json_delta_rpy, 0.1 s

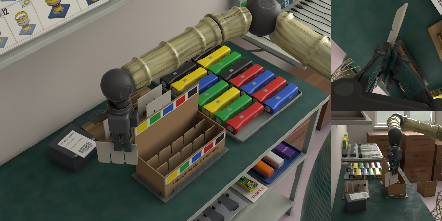R 642 329 1021, 0 0 -100, 68 -74 0, 2. Base. Camera -190 893 2108, 54 -48 -69, -66 -75 -1

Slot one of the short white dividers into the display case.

{"arm": {"position": {"x": -18.6, "y": -5.1, "z": 0.2}, "rotation": {"roll": -0.2, "pitch": 0.0, "yaw": -5.3}, "grip": 0.00}}
